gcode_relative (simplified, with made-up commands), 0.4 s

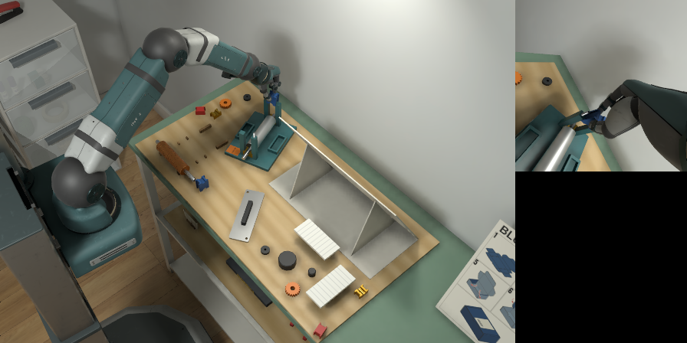R 711 221 151, 8 -10 -99, 89 46 3, 7, tips 16 31 124, 17 62 125, 7 45 62. Base. Camera -35 -896 1467, 32 53 -78, 84 -55 -2

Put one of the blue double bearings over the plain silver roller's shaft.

G91 G1 X0.0 Y0.1 Z-11.2 A0.0 B0.0 C0.0 S0.0
